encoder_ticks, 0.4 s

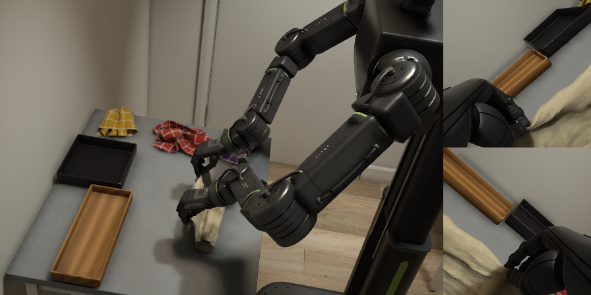R joints 38 26 -90 94 -7 -65 94, 449 -38 93, 12 5 -99, 99 1 13, 0, tips 14 40 102, 21 47 105, 3 45 104, -11 42 102, -24 43 92. L joints 46 40 -102 100 -7 -59 104, 449 128 93, 12 -5 -99, -99 0 -12, 0, tips 12 -41 101, 19 -46 104, 4 -46 105, -11 -42 102, -23 -44 92. Torso joints 913. Base. Camera 336 1093 1111, 5 -78 -63, -98 -15 11
2480,2347,1019,3120,1965,1304,3123,0,14,40,102,21,47,105,3,45,104,-11,42,102,-24,43,92,2577,2498,890,3188,1974,1378,3232,0,12,-41,101,19,-46,104,4,-46,105,-11,-42,102,-23,-44,92,913,0,0,2048

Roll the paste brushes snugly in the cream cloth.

2484,2357,1021,3149,1965,1286,3119,0,16,60,91,17,32,99,4,39,101,-11,42,102,-24,43,92,2589,2506,887,3214,1977,1360,3230,0,16,-59,90,17,-33,99,4,-40,102,-11,-42,102,-24,-44,92,912,0,0,2048
